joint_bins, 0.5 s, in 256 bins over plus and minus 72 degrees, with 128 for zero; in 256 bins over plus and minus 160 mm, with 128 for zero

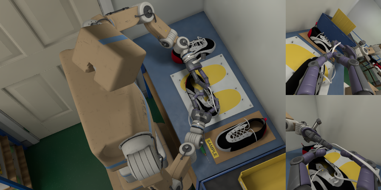R joints 4 15 -45 82 -3 18 108, 411 4 158, 66 75 3, 75 -66 -10, 34, tips 0 -26 130, 0 25 131. L joints 64 26 -129 67 35 36 -153, 417 39 162, 9 -97 -22, -72 -22 66, 0, tips 0 4 146, 0 -7 147. Torso joints 621. Base. Camera 51 -580 1660, 5 43 -90, 92 -37 -12

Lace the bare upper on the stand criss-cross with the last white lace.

128 128 128 128 128 128 128 68 128 128 128 128 128 128 135 131 136 142 119 123 150 0 128 128 128 128 128 128 128 128 128 128
